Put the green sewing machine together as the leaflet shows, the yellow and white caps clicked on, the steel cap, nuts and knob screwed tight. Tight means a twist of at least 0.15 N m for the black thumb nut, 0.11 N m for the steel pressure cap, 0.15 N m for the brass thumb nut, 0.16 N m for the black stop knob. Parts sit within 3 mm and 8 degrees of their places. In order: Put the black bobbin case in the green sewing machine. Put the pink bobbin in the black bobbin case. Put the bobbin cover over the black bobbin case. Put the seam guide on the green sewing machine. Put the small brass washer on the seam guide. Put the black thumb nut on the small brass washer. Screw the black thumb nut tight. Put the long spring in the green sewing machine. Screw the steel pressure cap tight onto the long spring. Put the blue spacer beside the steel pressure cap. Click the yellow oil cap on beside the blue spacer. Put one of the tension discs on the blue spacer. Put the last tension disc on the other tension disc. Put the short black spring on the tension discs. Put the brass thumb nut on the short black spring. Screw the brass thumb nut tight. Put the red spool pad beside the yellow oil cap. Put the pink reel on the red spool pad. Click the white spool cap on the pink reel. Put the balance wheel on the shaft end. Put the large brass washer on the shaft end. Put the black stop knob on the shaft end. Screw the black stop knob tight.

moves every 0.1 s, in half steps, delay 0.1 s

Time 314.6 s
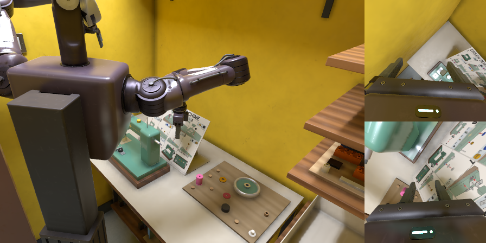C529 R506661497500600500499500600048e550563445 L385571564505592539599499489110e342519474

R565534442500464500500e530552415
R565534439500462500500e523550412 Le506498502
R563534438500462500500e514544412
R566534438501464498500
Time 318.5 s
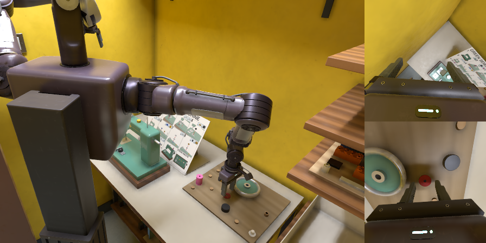C529 R561699448500600500425500433048e553573398 L385571564505592539599500489110e343519474

R501526498
R499514497
hold
hold
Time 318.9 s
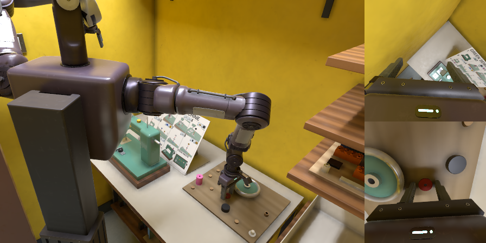C529 R562704448500600500426500433048e554574403 L386571564505592538599500489110e343519474

R498498499500500500460
R498498499500500500460
R498498499500500500460
R498498499500500500460
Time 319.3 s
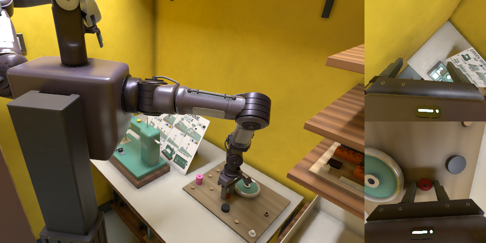C529 R562704448500600500426500433035e554575403 L386571564505592539599500489110e343519474

R498498499500500500490
R498498499501500498490
R498494499501500498490
R497482498
